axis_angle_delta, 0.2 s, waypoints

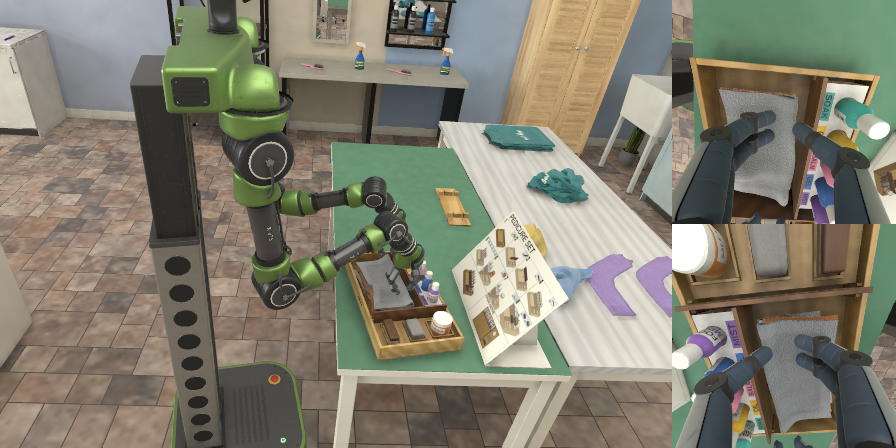R 513 -119 929, 0 0 -100, -100 2 0, 24, tips 0 -22 146, 12 20 146, -12 20 147. L 526 71 929, 0 0 -100, 100 -2 0, 18, tips 0 18 146, 12 -17 147, -12 -17 146. Base. Camera 16 -1114 1866, 22 80 -56, 97 -22 7

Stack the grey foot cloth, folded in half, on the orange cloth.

right position: 0.0 0.0 0.2; rotation: -0.27 0.94 0.23 0.1; gripper: 2.4; thumb: 0.0 0.0 0.0; index: 0.0 0.0 0.0; middle: 0.0 0.0 0.0
left position: 0.0 0.0 0.1; rotation: 0.31 0.95 -0.08 0.1; thumb: 0.0 0.0 0.0; index: 0.0 0.0 0.0; middle: 0.0 0.0 0.0
